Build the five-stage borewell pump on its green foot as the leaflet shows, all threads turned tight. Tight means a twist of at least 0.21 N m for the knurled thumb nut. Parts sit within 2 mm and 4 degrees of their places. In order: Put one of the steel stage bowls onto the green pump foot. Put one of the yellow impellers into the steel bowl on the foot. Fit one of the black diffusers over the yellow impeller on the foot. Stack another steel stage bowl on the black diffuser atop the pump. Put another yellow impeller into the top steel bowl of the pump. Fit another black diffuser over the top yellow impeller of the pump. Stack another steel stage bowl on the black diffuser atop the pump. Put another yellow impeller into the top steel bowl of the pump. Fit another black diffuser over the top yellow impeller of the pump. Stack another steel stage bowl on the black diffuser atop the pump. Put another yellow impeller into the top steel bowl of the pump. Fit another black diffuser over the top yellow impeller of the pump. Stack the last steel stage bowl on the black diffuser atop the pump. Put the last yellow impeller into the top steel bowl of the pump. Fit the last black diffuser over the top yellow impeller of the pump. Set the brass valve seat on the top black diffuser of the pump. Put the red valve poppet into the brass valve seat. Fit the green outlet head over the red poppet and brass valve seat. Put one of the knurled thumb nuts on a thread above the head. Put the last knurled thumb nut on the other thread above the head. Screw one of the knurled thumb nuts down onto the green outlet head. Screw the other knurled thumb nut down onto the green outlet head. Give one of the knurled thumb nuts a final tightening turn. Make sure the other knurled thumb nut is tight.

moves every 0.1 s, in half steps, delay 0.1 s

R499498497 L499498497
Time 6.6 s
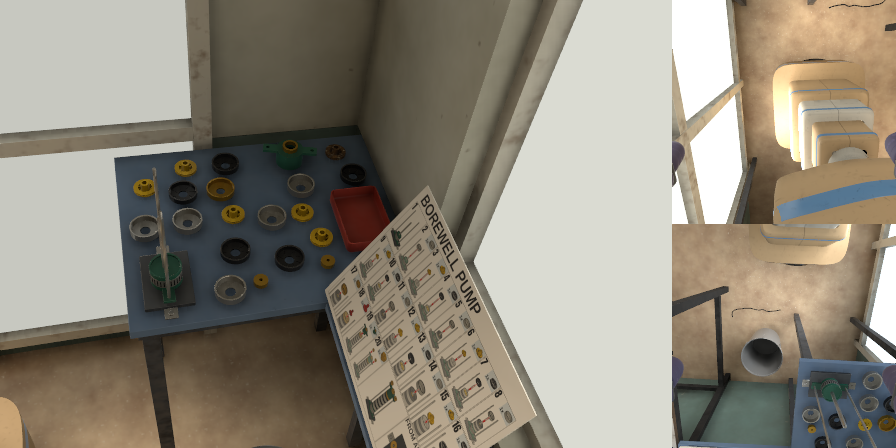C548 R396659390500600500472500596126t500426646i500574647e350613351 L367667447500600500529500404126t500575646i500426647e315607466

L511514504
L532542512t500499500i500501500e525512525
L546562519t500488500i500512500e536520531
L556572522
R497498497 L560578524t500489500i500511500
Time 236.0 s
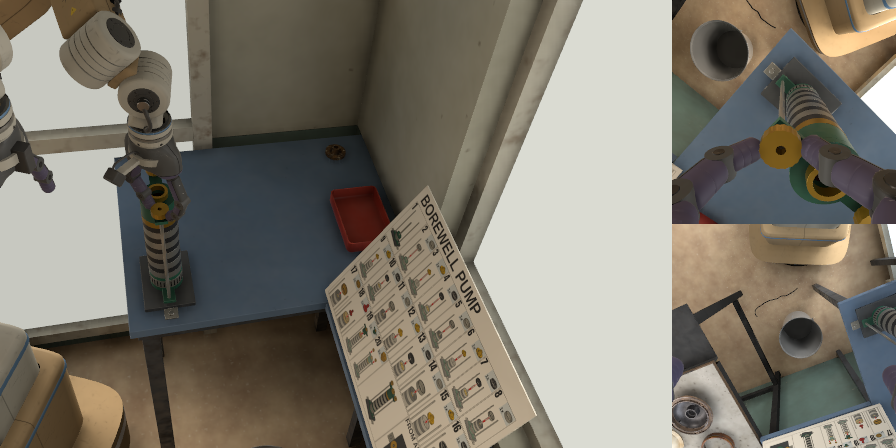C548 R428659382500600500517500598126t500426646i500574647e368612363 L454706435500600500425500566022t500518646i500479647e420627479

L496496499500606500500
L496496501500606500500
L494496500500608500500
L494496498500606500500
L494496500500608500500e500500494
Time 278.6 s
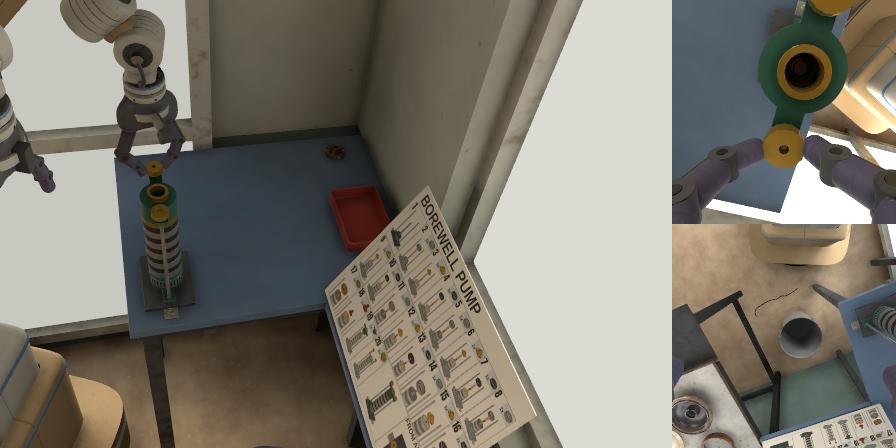C548 R428659382500600500517500598126t500426646i500574647e368612363 L448706458500600500415500447021t500519646i500481646e413624501

hold
L496494499t500492497i500509497
L496492499t500499500i500501500
L498492499t500502500i500498500
L498492499501494498500t500504500i500496500
L496494499501456498500t500503499
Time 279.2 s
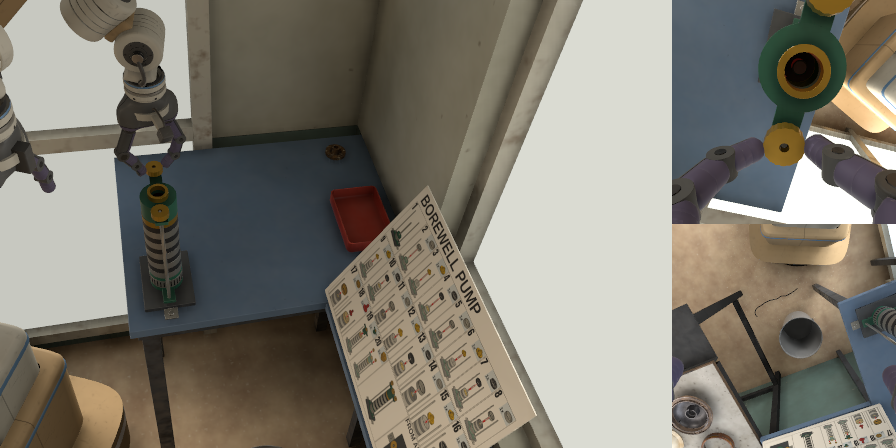C548 R428659382500600500517500598126t500426646i500574647e368612363 L448705458500600500417500445027t500522646i500479647e412624501

L496498499500416500500i500498500
L499498497500398500500t500502500i500499500
L499498497500392500500t500501500
L496498499500394500500i500499500e505504497
L496496499500392500500e499496496
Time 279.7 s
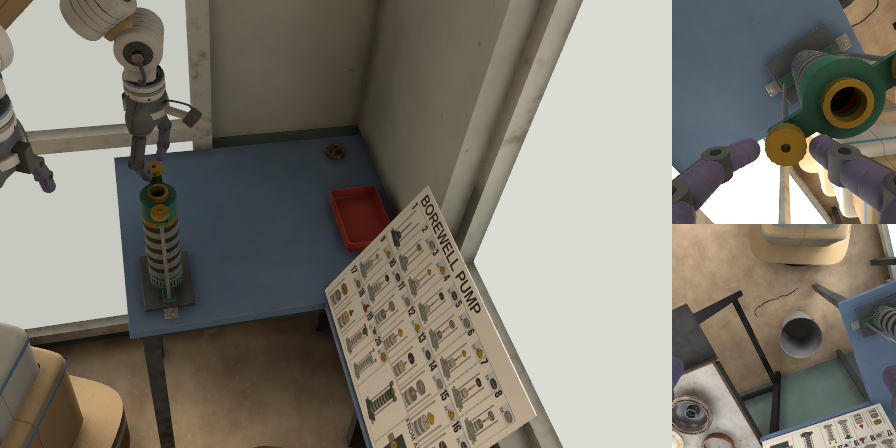C548 R428659382500600500517500598126t500426646i500574647e368612363 L448705458500600500493500400032t500525646i500476647e414626502

L496496499500392500500
L497496497500394500500e503502497
L498498499500392500500e500498494
L498498499500392500500
L497496497500392500500e503502497
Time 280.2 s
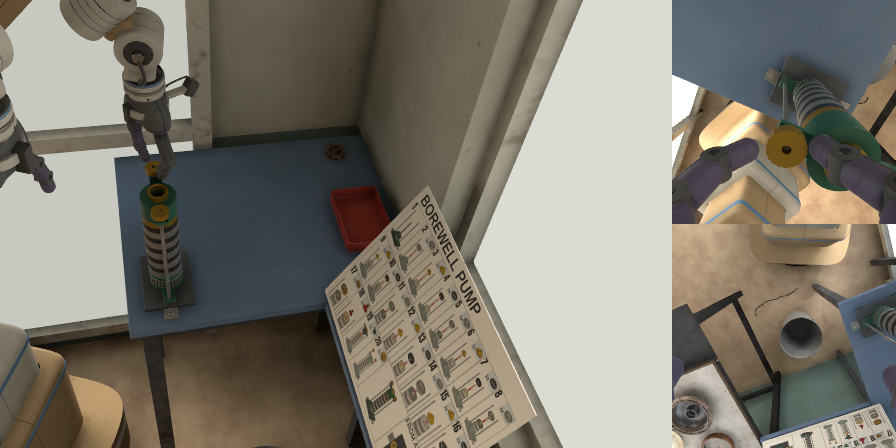C548 R428659382500600500517500598126t500426646i500574647e368612363 L448705458500600500581500442032t500525646i500476647e415626502

L496498499500394500500e498498493
L496498499500392500500
L497496497500394500500e503502497
L498496499500392500500e500496494
L498496499500394500500
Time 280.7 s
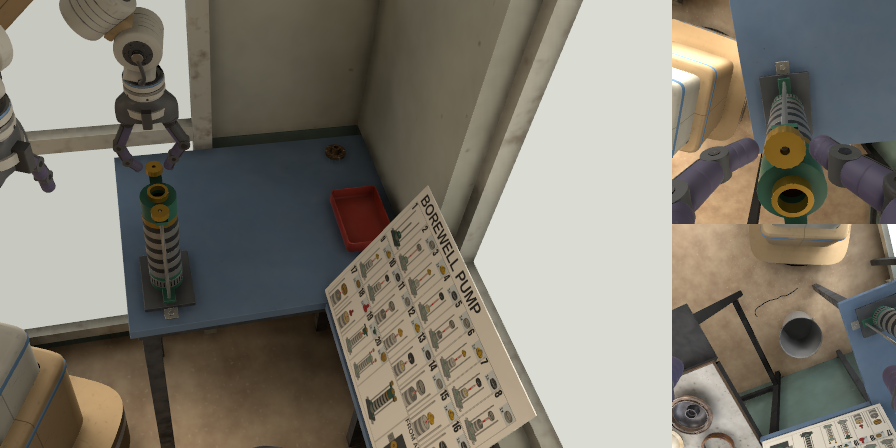C548 R428659382500600500517500598126t500426646i500574647e368612363 L448705459500600500592500539032t500525646i500476647e414626502

L497498497500394500500e505502497
L496498499500394500500e500498494
L496498499500394500500
L496498499500396500500e501500496
L498496499500394500500
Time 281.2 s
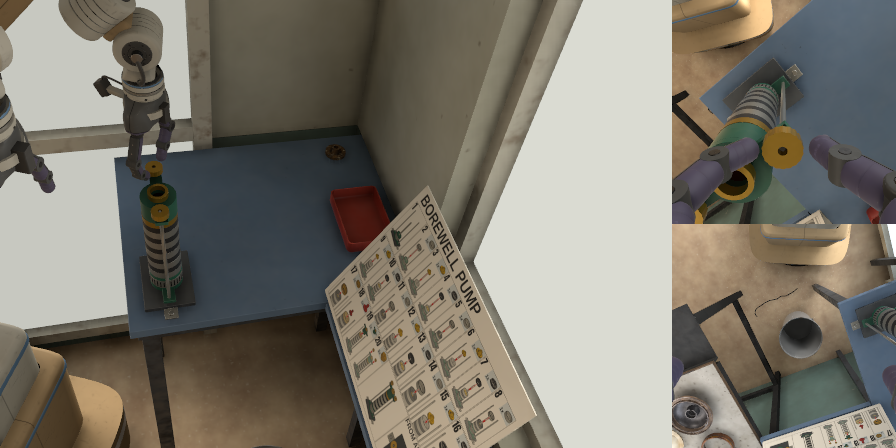C548 R428659382500600500517500598126t500426646i500574647e368612363 L448705458500600500516500599032t500525646i500476647e414626502

L498496499500394500500e505504497
L499498497500392500500e499498496
L497498497500392500500
L496496499500392500500e506504500
L498498499500402500500t500495500i500505500e503502499
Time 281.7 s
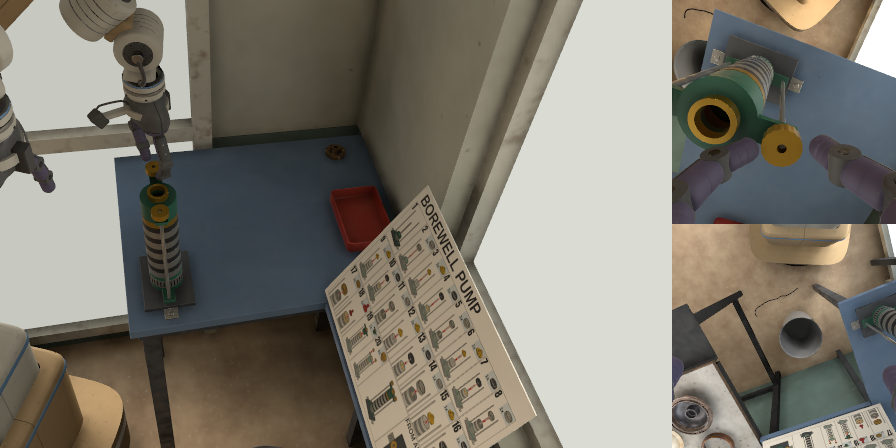C548 R428659382500600500517500598126t500426646i500574647e368612363 L448705458500600500425500566032t500525646i500476647e415627501

L496502499500440500500
L496504499500478500500i500505500
Lt500495500i500501500
L496500499500508500500
L496498499500546500500t500498499i500506498
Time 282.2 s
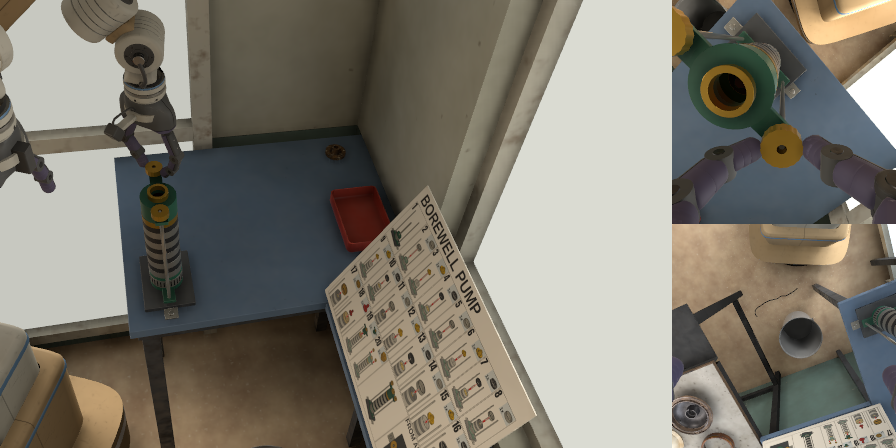C548 R428659382500600500517500598126t500426646i500574647e368612363 L448706459499600500410499545024t500519646i500478647e415627502

L499498497500586500500t500494497i500515495e494490494
L499498497500604500500t500490496i500522492
L497496497500608500500t500488496
L496496499500608500500
L496496501500608500500t500488495
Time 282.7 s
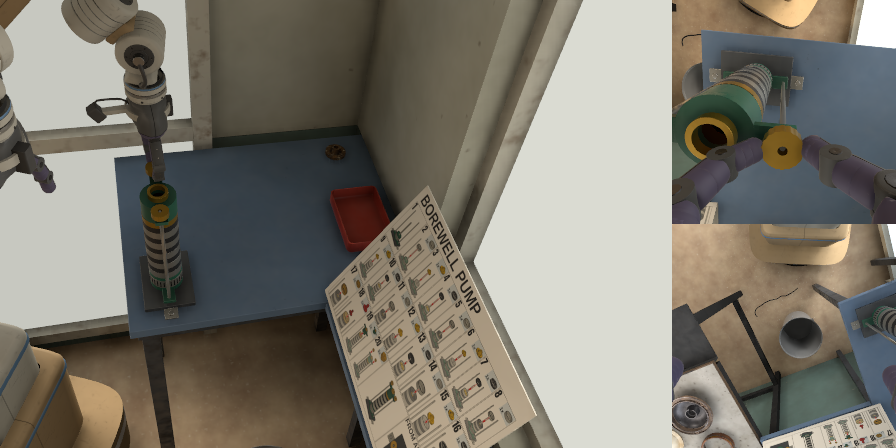C548 R428659382500600500517500598126t500426646i500574647e368612363 L448706458499600500482500598021t500518646i500480646e413625501

L494496498500606500500
L494498498501606498500i500520492
L494498500500606500500e506506502
L494496500500604500500
L496496501500604500500e505504497
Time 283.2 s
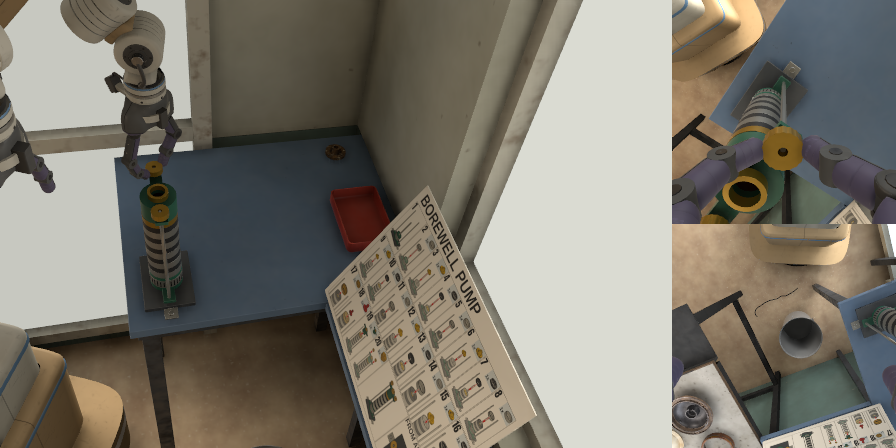C548 R428659382500600500517500598126t500426646i500574647e368612363 L448706458500600500574500568021t500519645i500481646e413624501

L496496501502606501500
L496496501502606501500
L496496501501606498500e506504500
L495496503500606500500
L495496503500606500500
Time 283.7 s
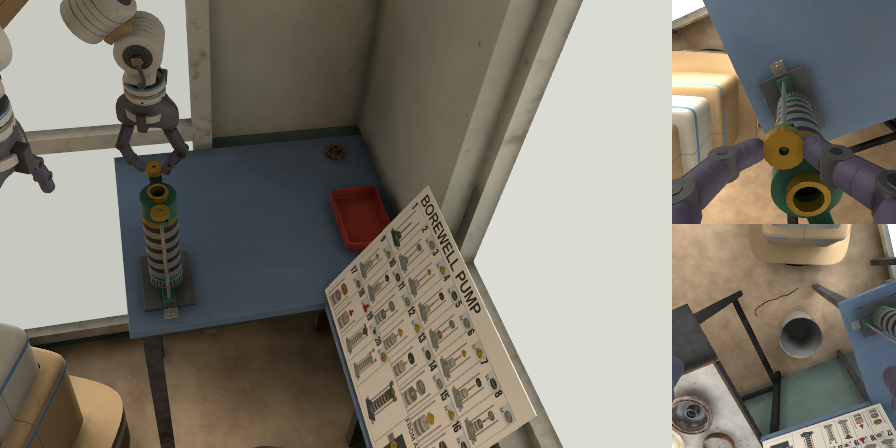C548 R428659382500600500517500598126t500426646i500574647e368612363 L448706458500600500596500473021t500520646i500481646e413624501

L496496501500606500500e503502499
L497496501500608500500i500517493
L497496501501608498500
L497496501501604498500e504504499
L497496501500606500500
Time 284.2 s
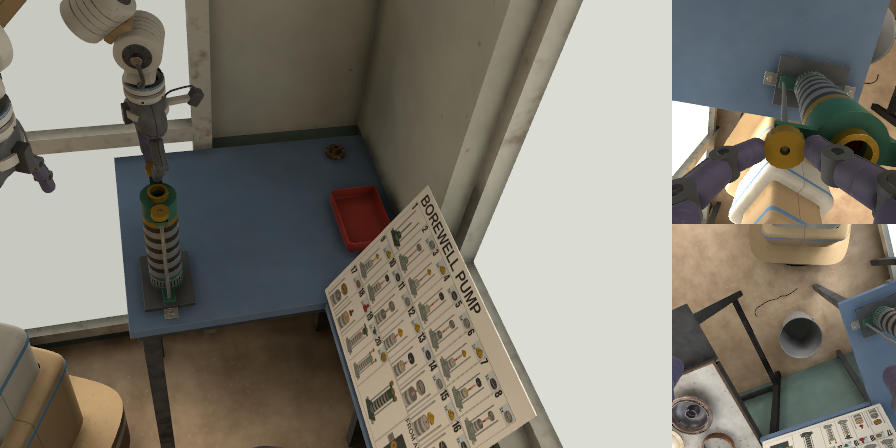C548 R427659382500600500517500598126t500426646i500574647e368612363 L448706458500600500528500404021t500520646i500482646e413624501

L497496501500606500500
L497496501501604498500e503502497
L498496499501606498500
L498496499500608500500
L496496499502602501500e504502495
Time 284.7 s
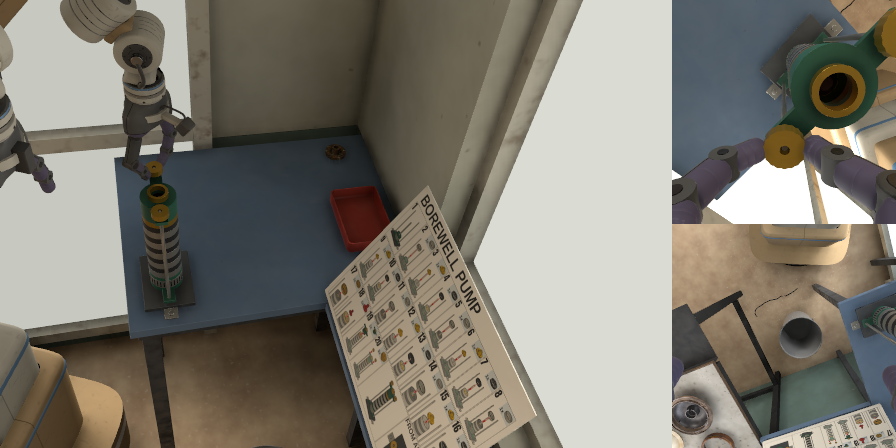C548 R428659382500600500517500598126t500426646i500574647e368612363 L448706458500600500435500424021t500520646i500482646e412624501

L496496499502564501500
L498496499500522500500
hold
hold
hold
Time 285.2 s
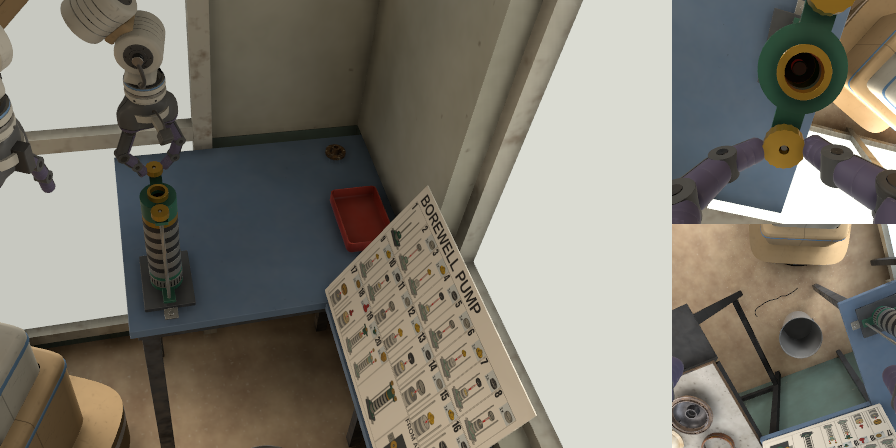C548 R428659382500600500517500598126t500426646i500574647e368612363 L448706458500600500416500446021t500519645i500481646e413625501

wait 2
L496492499t500489496i500513495
L496490499t500496499i500505499
Lt500501500i500499500
L496492499500494500500t500503500i500497500
L496494499500456500500t500503499i500497499
L498496499500416500500t500502500
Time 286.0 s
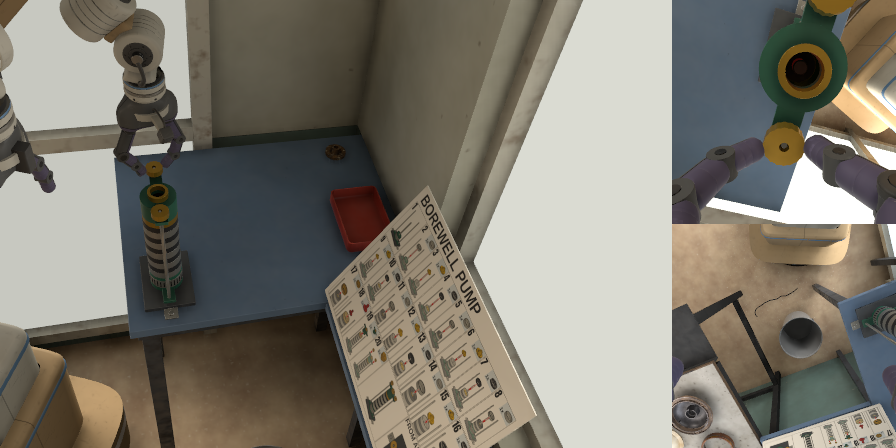C548 R427659382500600500517500598126t500426646i500574647e368612363 L448705459500600500420500441027t500522646i500479647e413625501

L499498497500396500500t500501500
L497498497501396498500t500501500i500498500
L496498499500396500500t500501500e501500496
L496498499500392500500
L496496499500394500500
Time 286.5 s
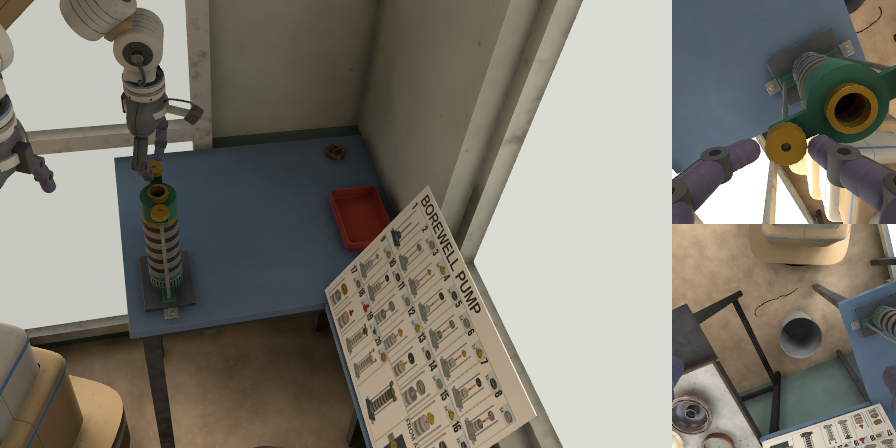C548 R428659382500600500517500598126t500426646i500574647e368612363 L448705459500600500503500400031t500524646i500476646e414626502

L499496497500392500500e500498494
L499498497500392500500
L496496499502394501500e505502497
L496498499500394500500e499496496
L497498497500396500500
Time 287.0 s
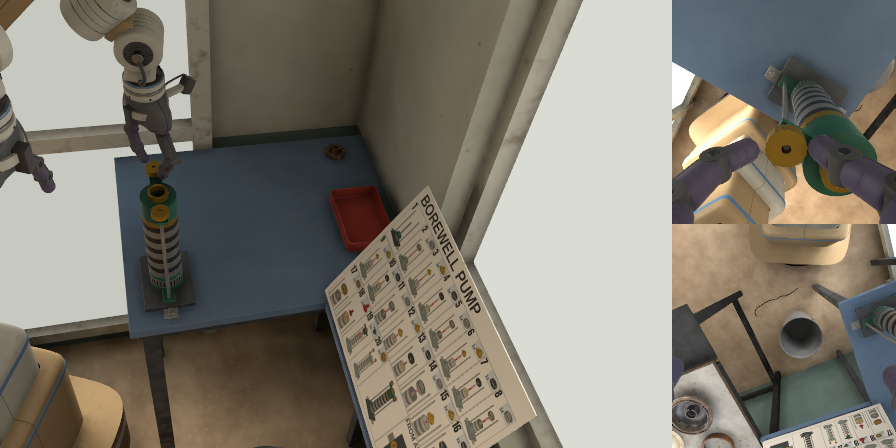C548 R428659382500600500517500598126t500426646i500574647e368612363 L448705459500600500587500450032t500524646i500476646e414626502

L496496499500394500500
L498496499500392500500e499498496
L498498499500396500500
L497496497500396500500e505502497
L496498499500392500500e500498494
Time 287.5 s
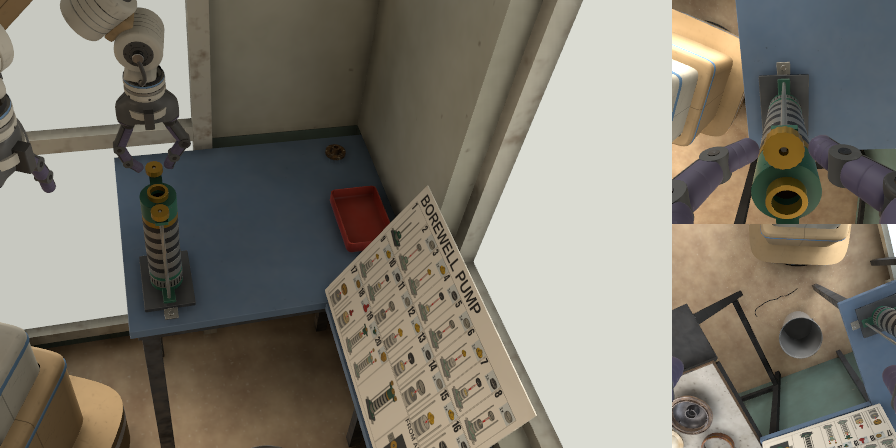C548 R428659382500600500517500598126t500426646i500574647e368612363 L448705458500600500589500546032t500524646i500476646e415627502

L496498499500394500500
L496496499500392500500e505504497
L498496499500396500500e500496494
L499498497500394500500
L496498499500394500500e507506498
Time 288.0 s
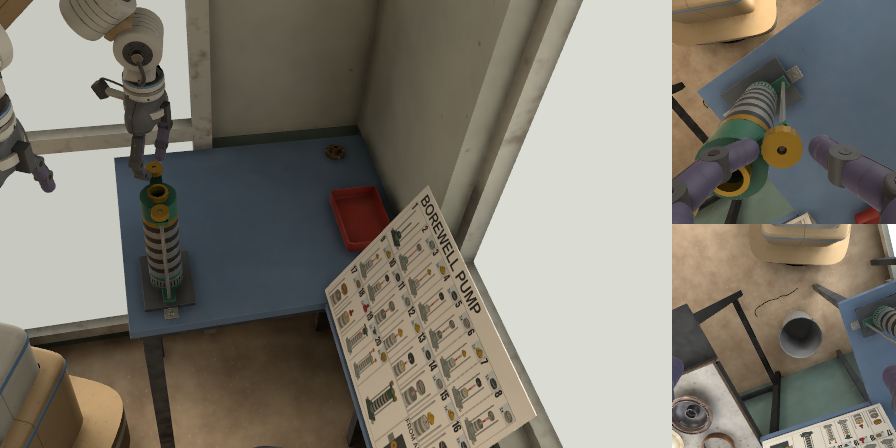C548 R428659382500600500517500598126t500426646i500574647e368612363 L448705458500600500518500598032t500524646i500476646e414626502

L498498499500392500500e499498496
L499496497500396500500
L496496499500394500500e504504499
L496498499500400500500t500496501i500504501e502502501
L496502499500440500500
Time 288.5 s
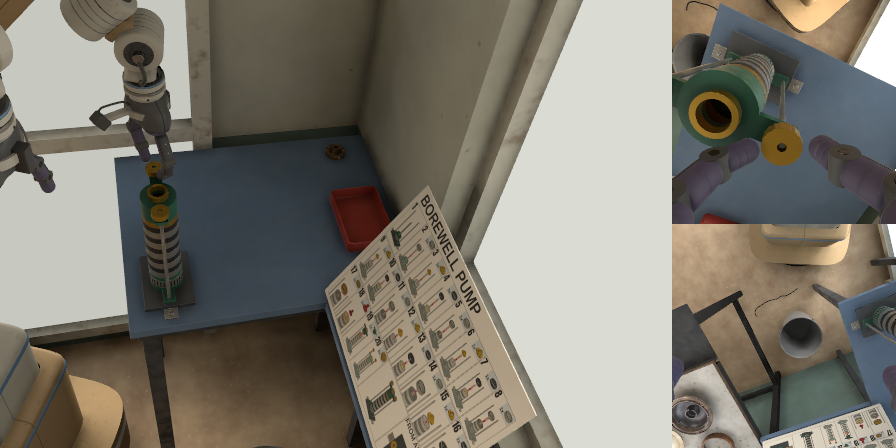C548 R428659382500600500517500598126t500426646i500574647e368612363 L448705459500600500421500561031t500524646i500476646e415627502

L497504497t500495500i500504500
Lt500494500i500501500
L498500499500508500500t500494500
L498498499501544498500t500497499i500506499
L498498499501584498500t500493496i500514495e492490493
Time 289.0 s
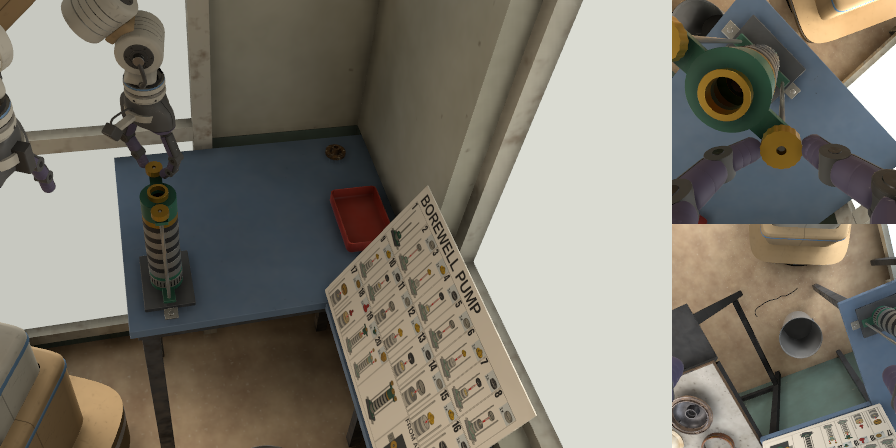C548 R427659382500600500517500598126t500426646i500574647e368612363 L448706459499600500414499552024t500518647i500478647e415627502

L499498497500602500500t500488494i500521492
L497498497500608500500i500521492
L496496499500606500500t500487495
L496496499500604500500
L496496499500606500500
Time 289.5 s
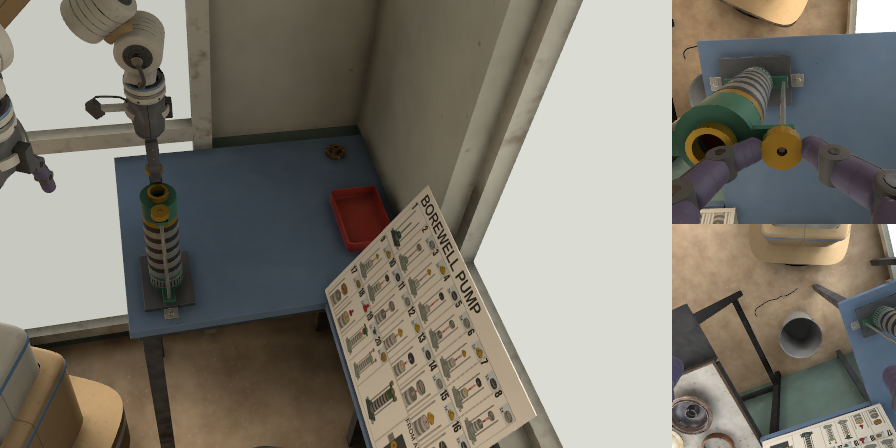C548 R428659382500600500517500598126t500426646i500574647e368612363 L448706458500600500493500600021t500518646i500480646e413625501

L494496498500608500500
L494496498502608501500e507506498
L496496499502606501500
L496498501500606500500
L494496500501606498500e504502501
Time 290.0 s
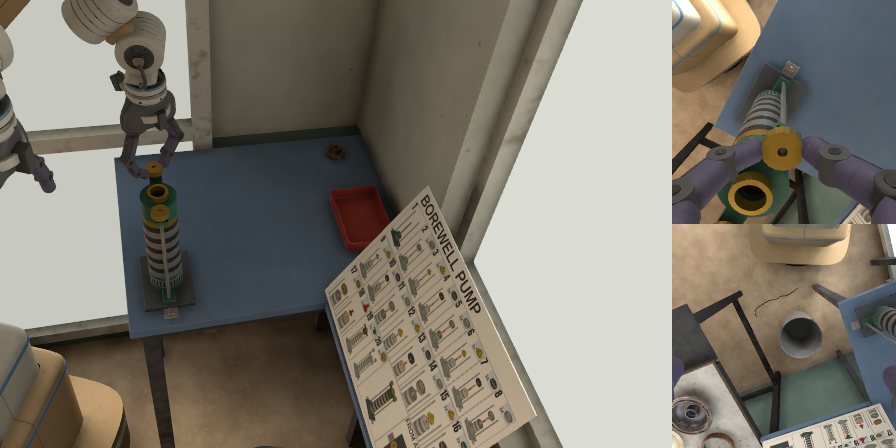C548 R428659382500600500517500598126t500426646i500574647e368612363 L449706458500600500581500559021t500518646i500480646e413624500

L494496500500606500500
L496496501502604501500
L496496501500606500500e501502496
L496496501500608500500
L495496503500606500500e503502497
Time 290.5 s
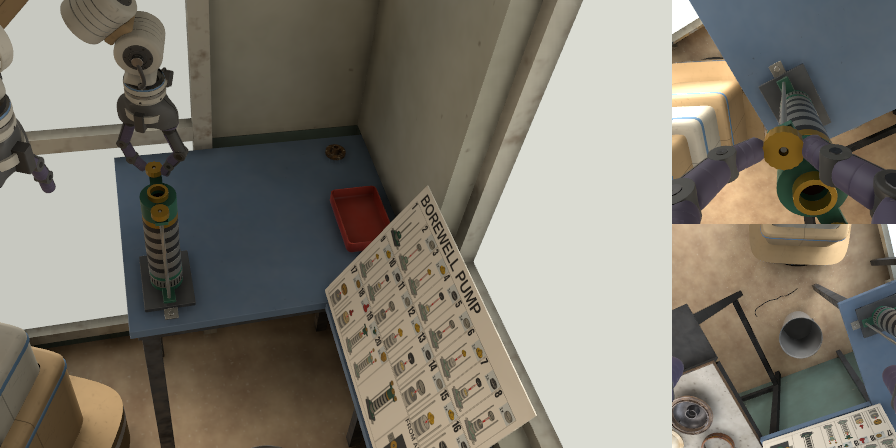C548 R428659381500600500517500598126t500426646i500574647e368612363 L448706458500600500593500464021t500519646i500481646e413625501

L496496501501608498500
L496496501501606498500i500517493
L497496501502606501500e507504498
L497496501502604501500
L497496501500606500500
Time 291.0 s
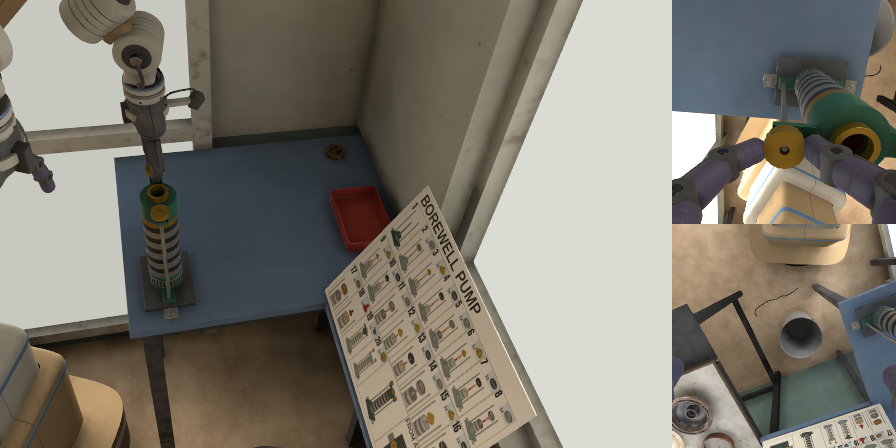C548 R427659382500600500517500598126t500426646i500574647e368612363 L448706458500600500519500402021t500519646i500481646e413625501

L496496501500608500500e503502499
L497496501500608500500
L497496501500606500500
L496496501501598498500
L497496501501562498500
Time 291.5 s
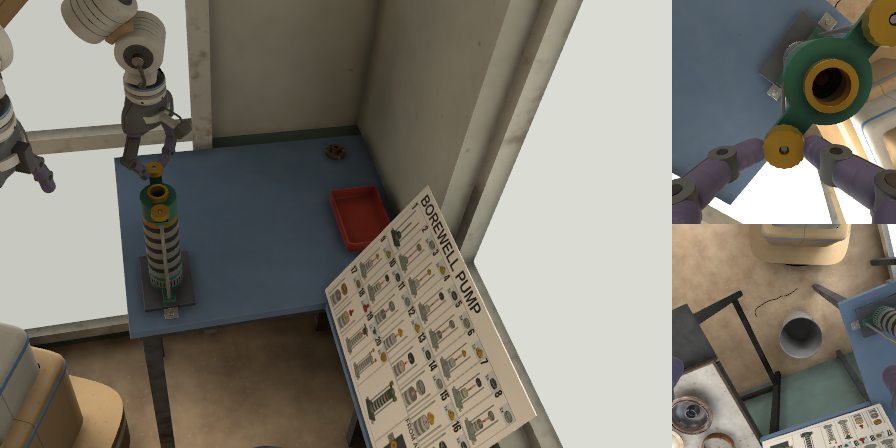C548 R428659382500600500517500598126t500426646i500574647e368612363 L448706458500600500428500431021t500519646i500481646e412624500

hold
L498496499500502500500
hold
Lt500489496i500514495
L497492501t500496499i500505499
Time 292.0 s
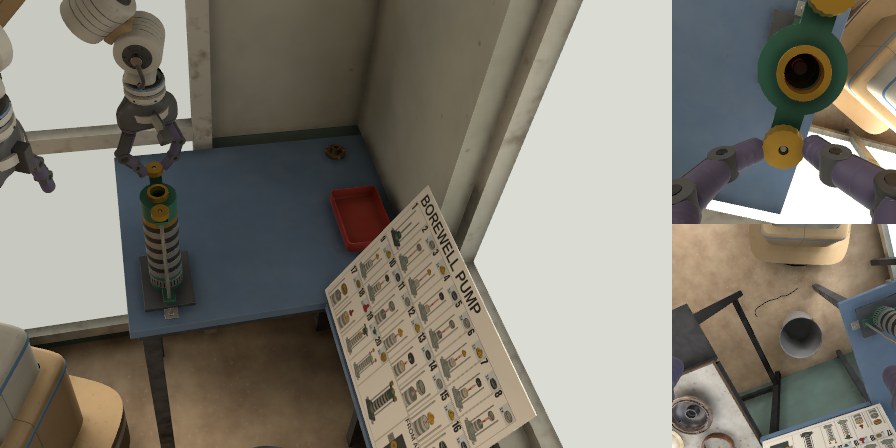C548 R428659382500600500517500598126t500426646i500574647e368612363 L448706458500600500416500445022t500519646i500481646e412623500

L497490501t500501500i500499500
Lt500503500i500497500
L496494499500492500500t500503499i500496499
L497496497500456500500i500497500
L499496497502418501500t500502500
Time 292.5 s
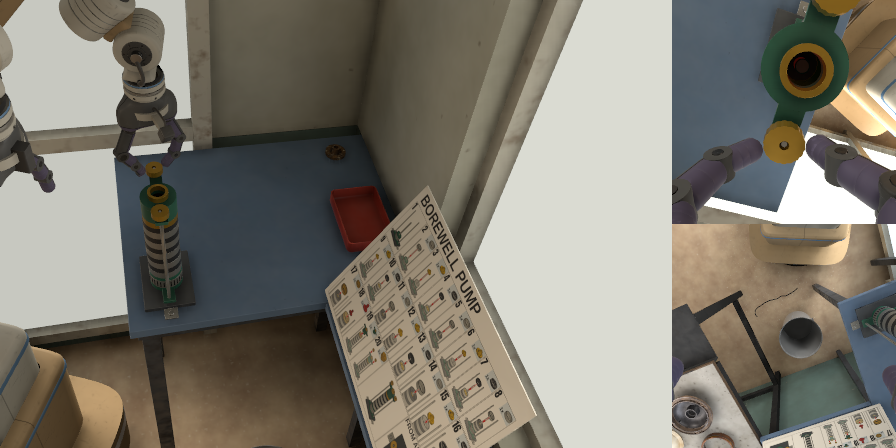C548 R427659382500600500517500598126t500426646i500574647e368612363 L448706458500600500425500434029t500523646i500477646e412624500

L498496499502402501500
L496498499500398500500
L496498499501396498500
L497498497501396498500i500499500
L497498497500396500500e505504497
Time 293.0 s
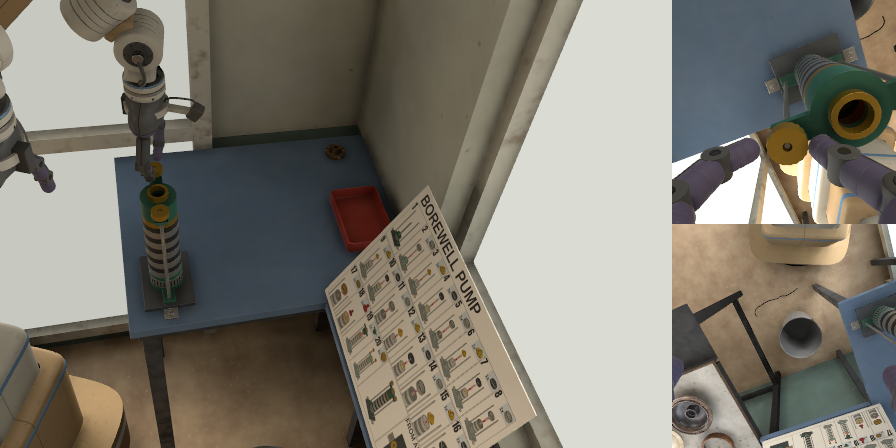C548 R428659382500600500517500598126t500426646i500574647e368612363 L448705459500600500512500401031t500524646i500476647e415627502

L497498497500396500500e497494495
L497496497500398500500
L498496499500394500500e503504499
L498498499500396500500e497498495
L496498499500394500500
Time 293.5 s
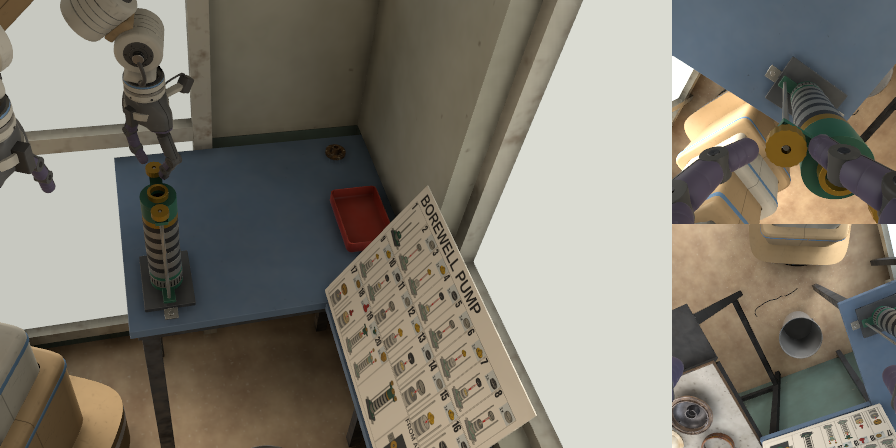C548 R428659382500600500517500598126t500426646i500574647e368612363 L448706458500600500590500456032t500524646i500476647e414626501

L496496499500398500500e505502497
L498496499500396500500e500496494
L499496497500396500500
L497498497500396500500e505504497
L496498499500394500500e499498496
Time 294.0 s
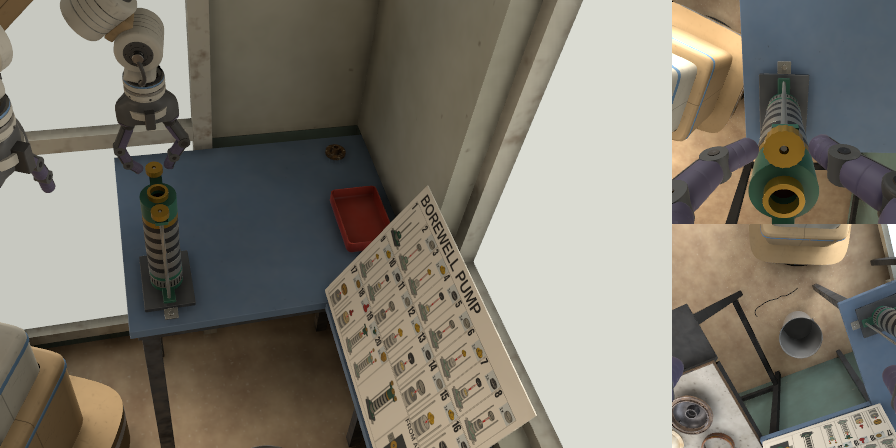C548 R428659382500600500517500598126t500426646i500574647e368612363 L448705458500600500586500550032t500524646i500476647e415627502

L496498499500396500500
L496496499500396500500
L498498499500396500500e500498494
L499498497500394500500
L497496497500398500500e505502497
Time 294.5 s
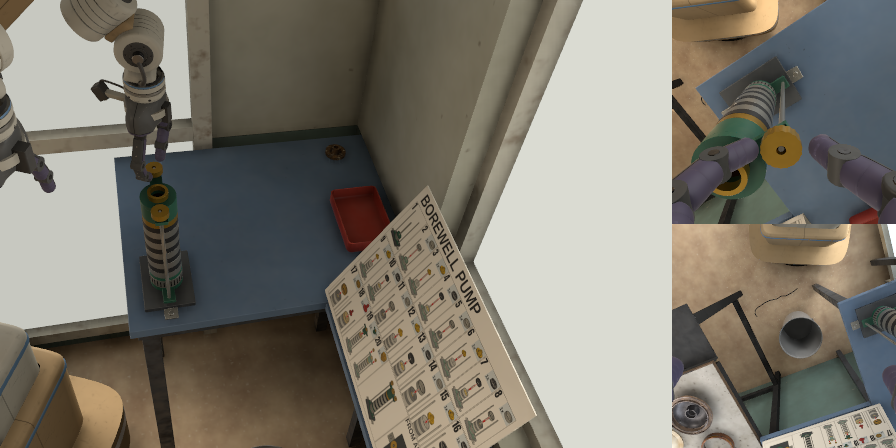C548 R428659382500600500517500598126t500426646i500574647e368612363 L448706458500600500506500600032t500524646i500476647e415627502

L496496499500396500500e499498496
L496498499500398500500
L496498499500394500500e504504499
L498498499500402500500t500495500i500505500e497496495
L498500499500440500500
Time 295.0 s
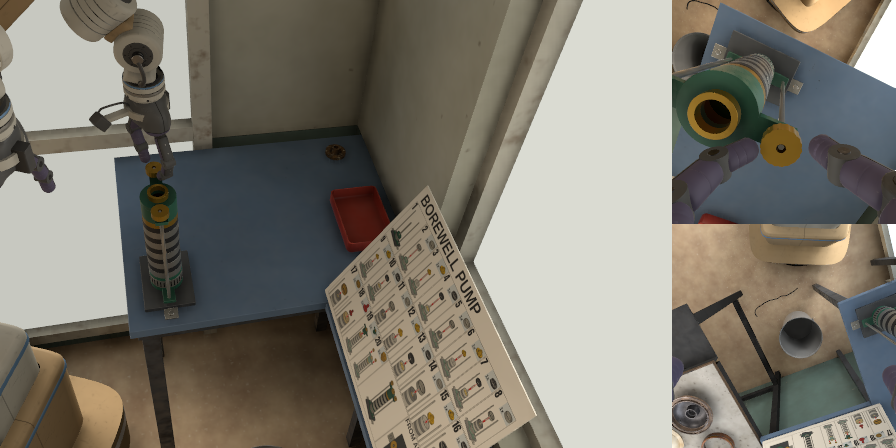C548 R428659382500600500517500598126t500426646i500574647e368612363 L448706458500600500421500561030t500523646i500476647e415626501

L496502499t500495500i500505500
L496502499500496500500t500495500i500499500
L496500499500506500500t500498499i500504499
L499498497500544500500t500495498i500510497e497492495
L499498497500584500500t500492497i500517495
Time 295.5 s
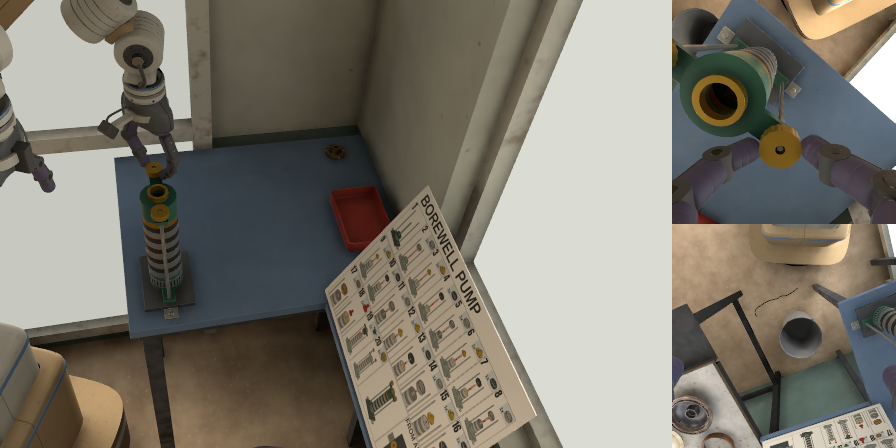C548 R428659382500600500517500598126t500426646i500574647e368612363 L448706459500600500424500565024t500519646i500478647e414626501

L496498499500602500500t500491496i500516494
L496498499500604500500t500490497
L496498499500606500500
L494498498500606500500i500515495
L494498498501602498500e504504499
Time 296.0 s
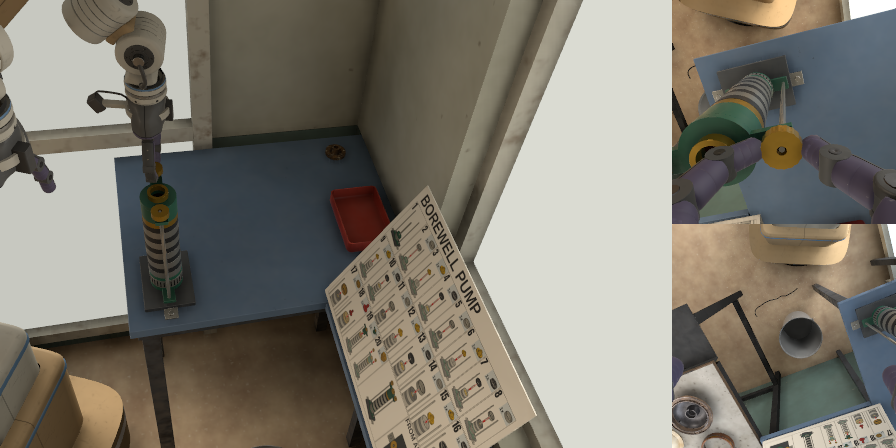C548 R428659382500600500517500598126t500426646i500574647e368612363 L448706458500600500512500599022t500519646i500480646e413624500

L496498499500604500500
L496498499500604500500
L494498500500604500500e503504497
L494498500502604501500
L496498501502604501500
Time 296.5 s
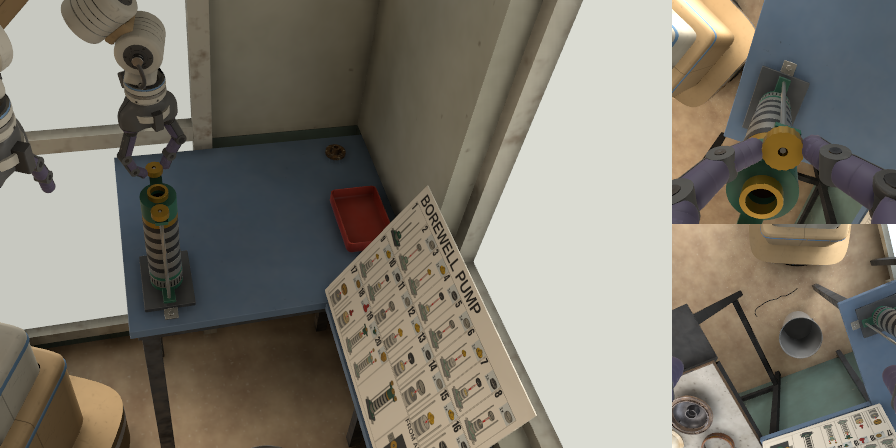C548 R428659382500600500517500598126t500426646i500574647e368612363 L448706458500600500589500546022t500519646i500480646e413624500

L496498501500606500500e508506501
L494498500500606500500
L496498501500606500500
L496498501500606500500e503504497
L495498503500606500500
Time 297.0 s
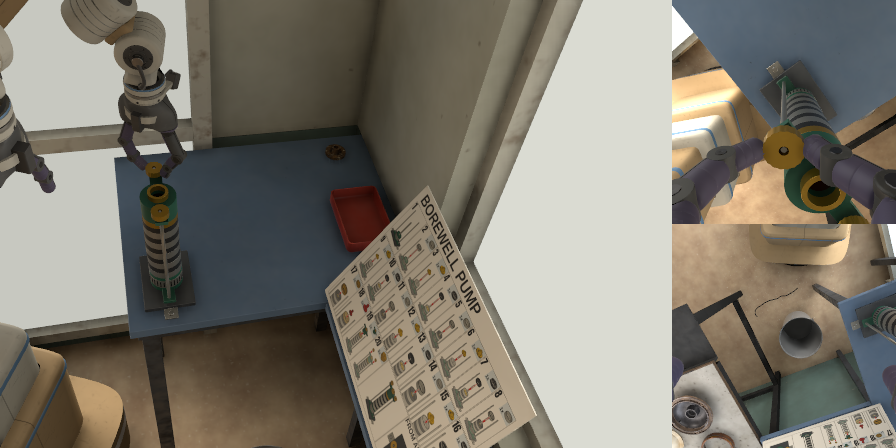C548 R427659381500600500517500598126t500426646i500574647e368612363 L448706458500600500586500449023t500520647i500481646e413625501

L497498503501604498500
L497498501503604499500e507504498
L497498501502604501500
L497498501502606501500
L496498501500606500500t500488495i500512496e503502499
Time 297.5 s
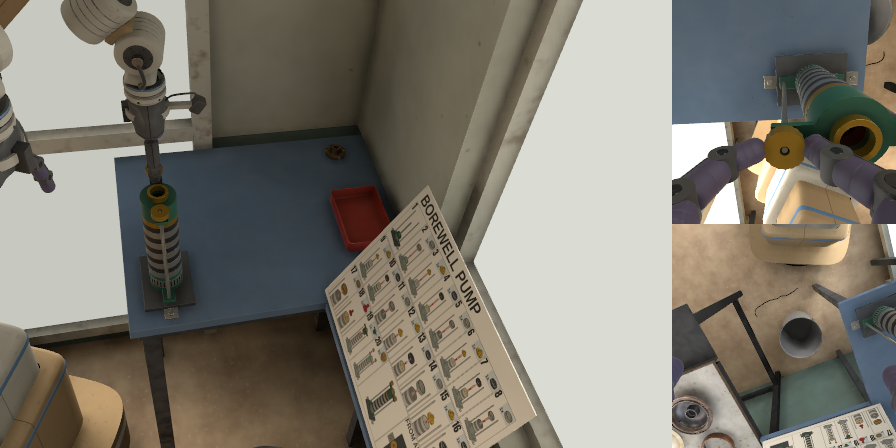C548 R428659382500600500517500598126t500426646i500574647e368612363 L448706458500600500506500400022t500520647i500481646e413624500

L496498501500606500500
L497496501500606500500
L497496501500606500500e505504497
L498498499500596500500
L498498499501560498500
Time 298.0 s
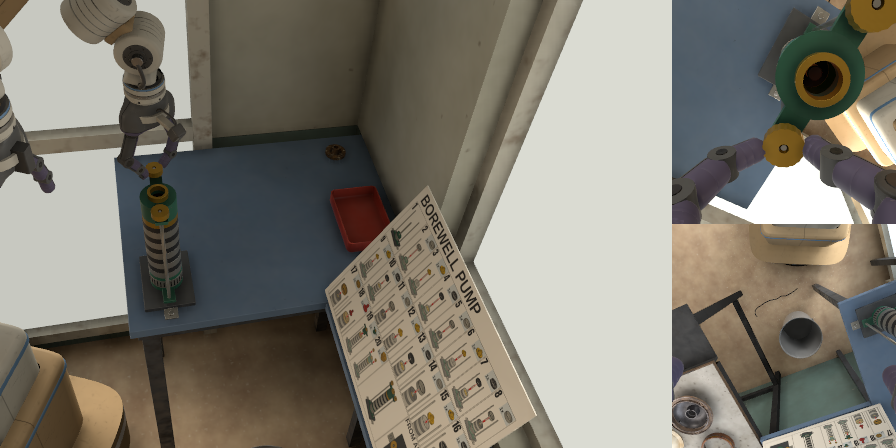C548 R428659382500600500517500598126t500426646i500574647e368612363 L448707458499600500421499439022t500519646i500481646e413625501

L498496499501522498500
hold
hold
L498492499t500492497i500510497
L498486499t500497499i500503499
Lt500501500i500499500
